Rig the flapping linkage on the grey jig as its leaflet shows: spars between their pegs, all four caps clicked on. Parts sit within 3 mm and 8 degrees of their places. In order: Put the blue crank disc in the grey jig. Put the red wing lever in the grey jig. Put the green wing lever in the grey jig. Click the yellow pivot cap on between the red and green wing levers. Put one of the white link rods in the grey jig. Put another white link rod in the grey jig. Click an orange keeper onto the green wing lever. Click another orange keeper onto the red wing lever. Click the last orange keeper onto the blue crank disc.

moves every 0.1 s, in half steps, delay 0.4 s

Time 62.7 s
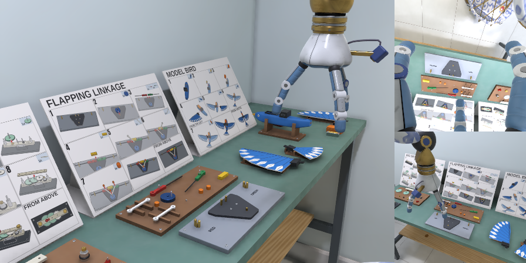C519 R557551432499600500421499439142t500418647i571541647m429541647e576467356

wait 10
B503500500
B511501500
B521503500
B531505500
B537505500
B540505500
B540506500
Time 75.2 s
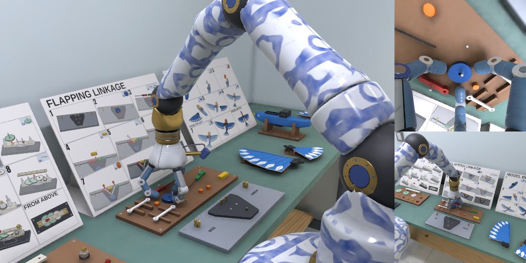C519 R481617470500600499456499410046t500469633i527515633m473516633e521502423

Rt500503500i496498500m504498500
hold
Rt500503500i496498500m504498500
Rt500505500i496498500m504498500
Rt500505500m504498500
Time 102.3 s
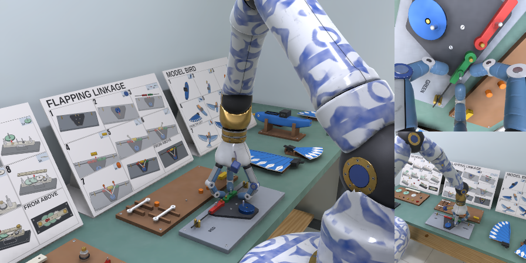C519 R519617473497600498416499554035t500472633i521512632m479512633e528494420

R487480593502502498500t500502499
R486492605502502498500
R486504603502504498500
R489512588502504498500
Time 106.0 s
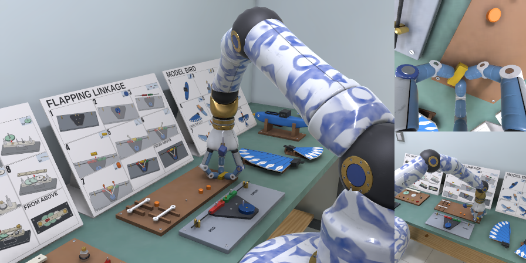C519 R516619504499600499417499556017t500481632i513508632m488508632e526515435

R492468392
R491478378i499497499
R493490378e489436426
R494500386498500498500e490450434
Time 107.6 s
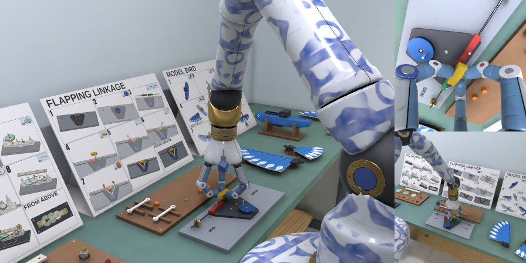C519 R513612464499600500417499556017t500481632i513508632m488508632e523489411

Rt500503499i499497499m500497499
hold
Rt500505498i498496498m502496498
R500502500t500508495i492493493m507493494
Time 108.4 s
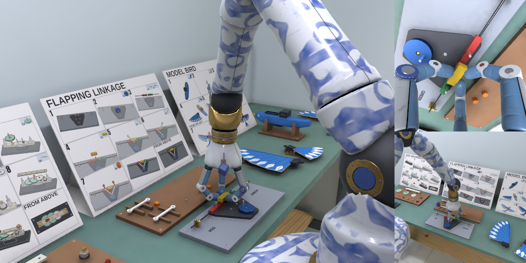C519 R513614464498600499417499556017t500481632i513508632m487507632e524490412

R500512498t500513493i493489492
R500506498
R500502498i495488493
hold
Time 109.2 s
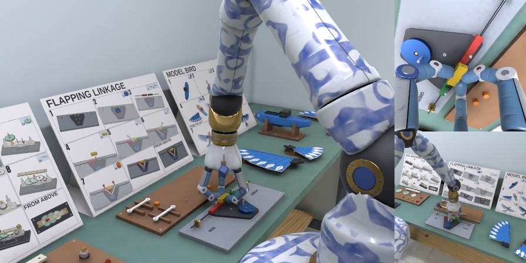C519 R513615464498600499417499556011t500482631i507507629m490507630e523490413

Rt500514491i496487493m510488490
hold
hold
Rt500507496i497495497m505494496
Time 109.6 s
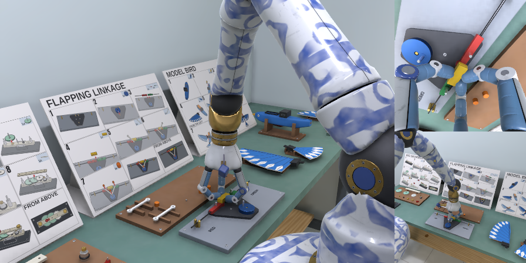C519 R513615464498600499417499556011t500482632i507507630m490507631e523490413

R500500498t500501500i500500499m501500500
Rt500499500i501500500m499500500
Rt500498500i502501500m498501500
Rt500498500i503501500
Rt500497500i503501500m497501500
Rt500497500i504501500m497501500
Rt500498499i502501500
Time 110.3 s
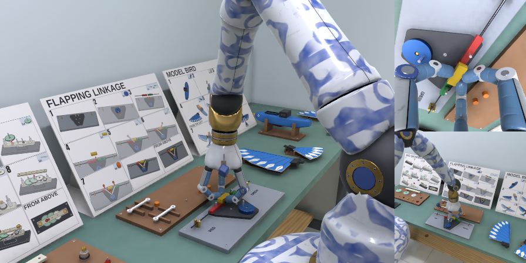C519 R513615464498600499417499556013t500480632i507508630m490508631e524490413

R500496500t500501500i505502501m496502500
R500492500t500502500i506502502m496501501
R496482498i506501502
R488470496500500498500
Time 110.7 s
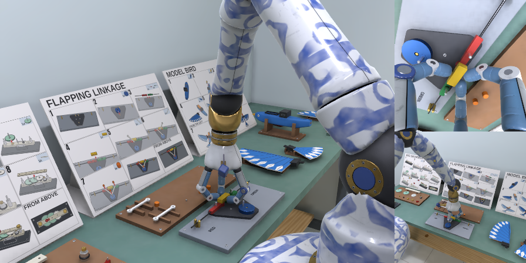C519 R513615464498600499417499556019t500477632i510509630m487509631e523490413

R459464485498500494500
R427466475496500490500
R401476468494500488500
R389488464491500486500m499500500
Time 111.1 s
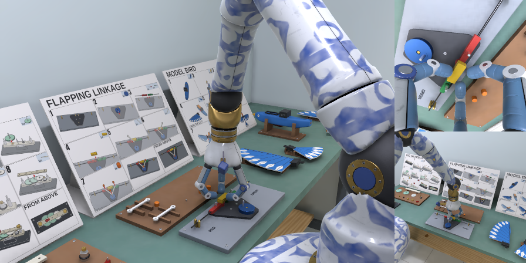C519 R512612463498600499417499556025t500479632i516511632m483510632e524489412

R391500464491500486500
R403510466494500488500
R435518476496500494500
R466522487
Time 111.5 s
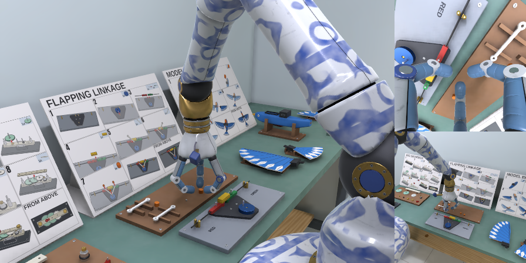C519 R497606458505600495418507556025t500479632i517511632m483510632e517489405

R488516496498500500500
R496506498
hold
hold
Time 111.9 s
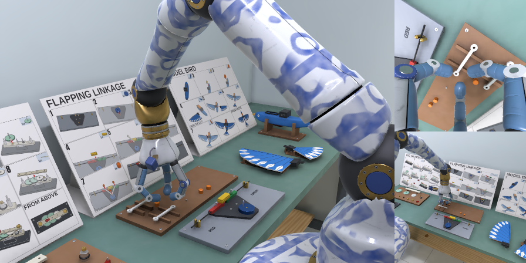C519 R480608452513599491418515556026t500479632i517511632m482510632e505496402

R500518498t500503500i499499500m502499500
R500536498502500502500t500504499i496497498m504498498
R500538498t500502500i499499500m501500500
R502524498t500503499i495497498m505497498
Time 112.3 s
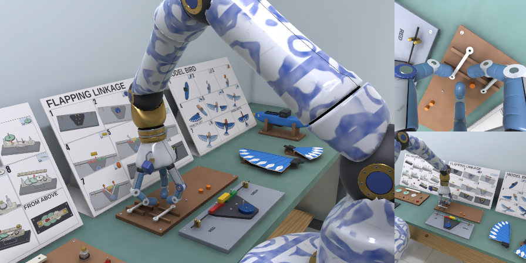C519 R479610451513599491418516556026t500479632i517511632m482510632e504498402

R502512500t500507496i490494494m510494494
Rt500501500i499499500m501499500
Rt500497502i504502503m496502503
Rm494504504
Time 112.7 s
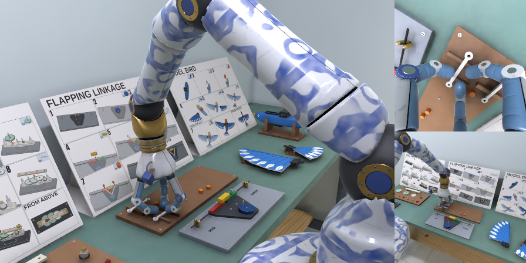C519 R478616451512599491418515556020t500482632i515509631m484509631e502500404

Rt500501501i500500502m500500502
Rt500505500i497498501m503499501
Ri497498501
Rt500505501i496498501m504498501
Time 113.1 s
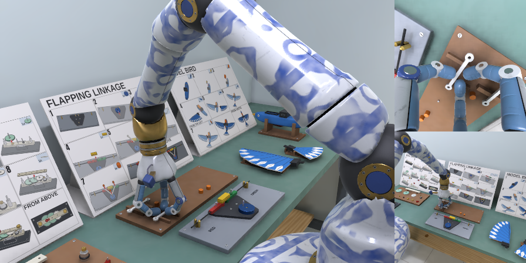C519 R479617451512599491418515556015t500483632i513507631m487507631e502501404

Rt500499500i499500500m501500500
Rt500501499i497499498m502498498
R500500500m502498498
R500490500500498500500t500503499i498498499m502498499
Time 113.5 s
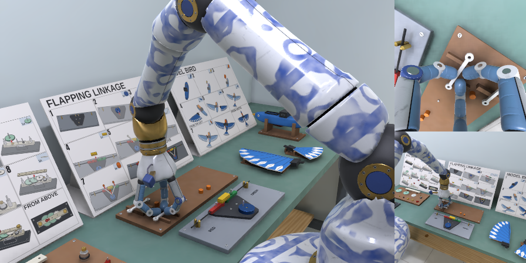C519 R479617451512599491418515556010t500487632i511506632m489507632e502501404

R502478500500494500500
R510468500500478500500e510480488
R520464501500460500500m501499499
R538464503500432500500
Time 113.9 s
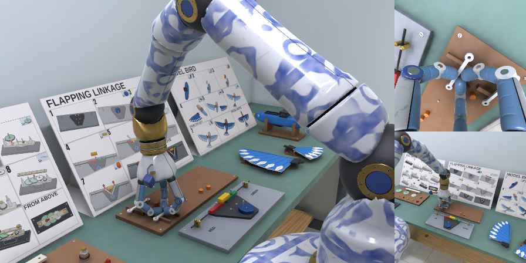C519 R479617451512599491418515556006t500488632i508505631m491505631e502501404

R554468504500408500500i499498499
R562474504500396498500
R562482502500392498500
R560488502500392498500
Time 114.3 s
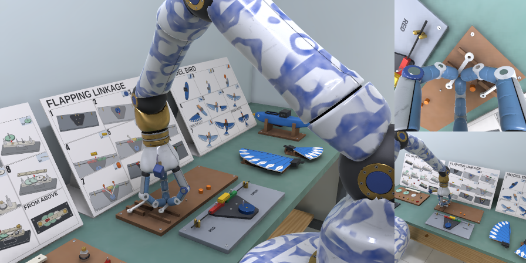C519 R482610451513599494408514537005t500488632i508505631m492505631e505497402

R560492504502392500500
R562496504502392500500
R564498504500392500500e562472504
R566502504500398498500e564478508
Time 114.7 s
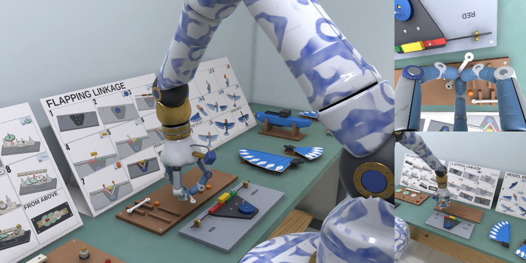C519 R494606452513599505407514465005t500488633i507505631m492505631e516487401

R564508504502410500500e565486514
R552516504502434500500
R534520503500460500500
R514514501500482500500
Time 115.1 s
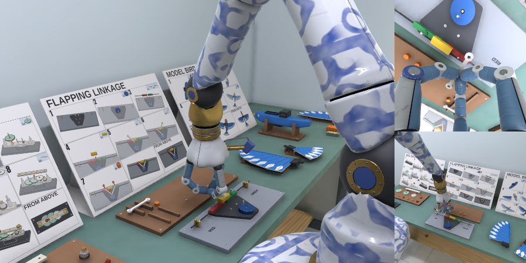C519 R507605454505599514458515410004t500488633i507505631m492505631e529480401

R506506500500494500500
hold
hold
R502508500506502500500
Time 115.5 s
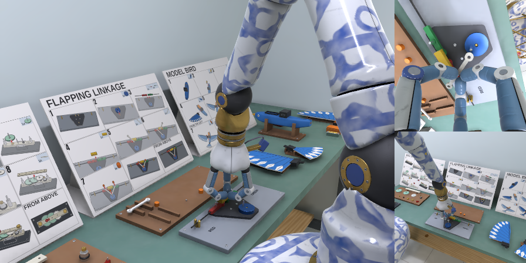C519 R517609454499599515499515401004t500488633i507505631m492505631e539479405

R504514500510504500500
R504514500508504500500
R502510500504502500500
hold
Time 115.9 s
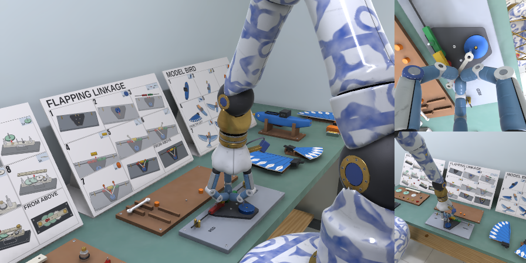C519 R517609454499599516499516401004t500488633i507505631m492505631e540479405

hold
hold
R500500500500500502500
R500502502500502506500
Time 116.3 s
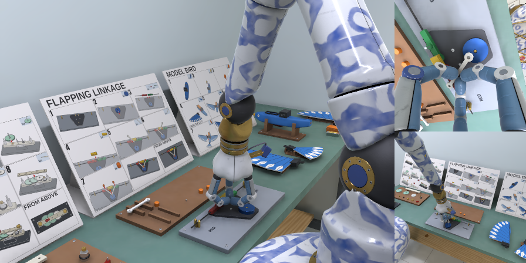C519 R518612454500598521498521402004t500488633i507505631m492505630e536480405

R500506502
R500512500
R500512498
R500510500
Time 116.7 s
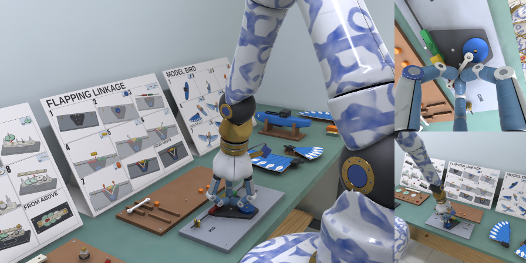C519 R518612454499598521497521402004t500488633i507505631m492505630e536480405

R500506500
hold
hold
Rt500502499i499499500
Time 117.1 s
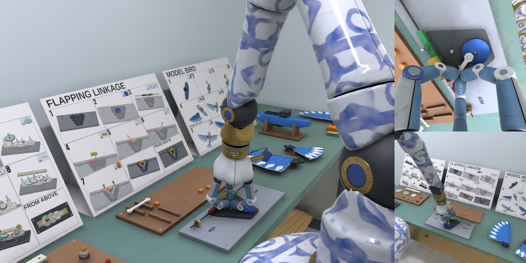C519 R518614455497598521496521402004t500488633i507505631m492505630e536481407

Rt500501500i500499500
Rt500499500i501500500m499500500
Rt500498500i502501500m499501500
Rt500497500i502501500m498501500
Rt500495500i506503501m495503501
Ri507503501m494504502
Rt500497500i506503501m494503502
hold
Rm498501501
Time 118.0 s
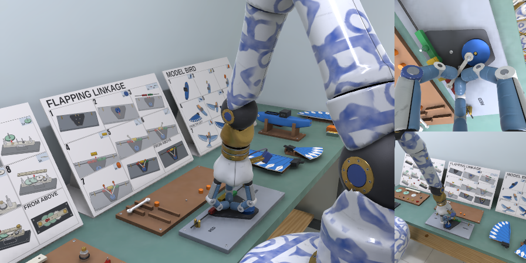C519 R518615455497598521496521402007t500486633i508506631m491505630e536481407

R500498500
R496486500500504500500
R486474501500514500500
R460470503498538500500
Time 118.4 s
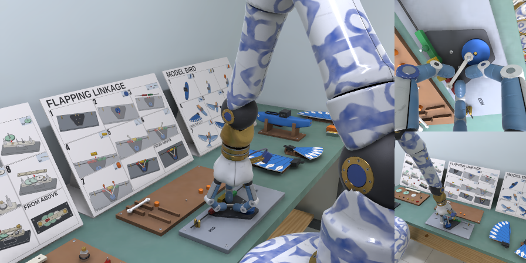C519 R518615455497598521496521402020t500482633i515509632m485508632e536481407

R432474509498564500500
R416482509496586498500
R414488509496596498500
R416492509496600500500
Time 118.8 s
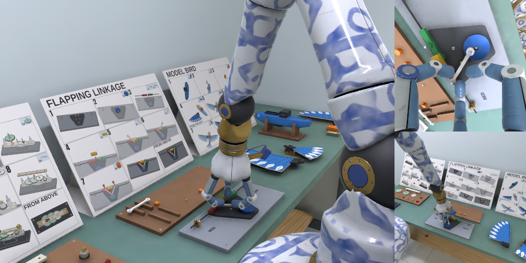C519 R516611455499598521489521403020t500482633i516509632m484509633e536480405

R420494509498602500500
R424498509498602500500
R424500509498602502500
R420502509498602504500
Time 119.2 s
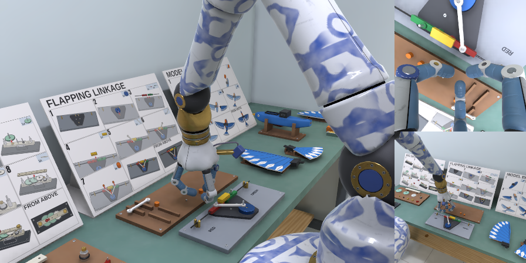C519 R499607456510598515435518426021t500482633i516509632m484509633e522484401

R420504509498600504500
R418508509498592504500
R420512509500580504500e456562512
R440516508500556502500
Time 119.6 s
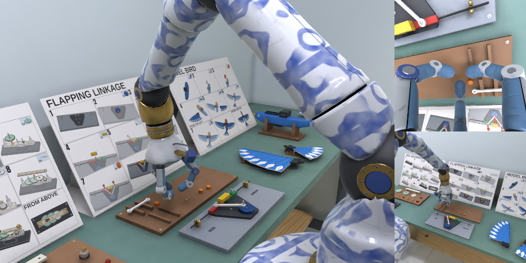C519 R483607457517599503402517489021t500482633i516509632m484509633e508493401

R464520505500530502500
R486514503500512502500
hold
hold
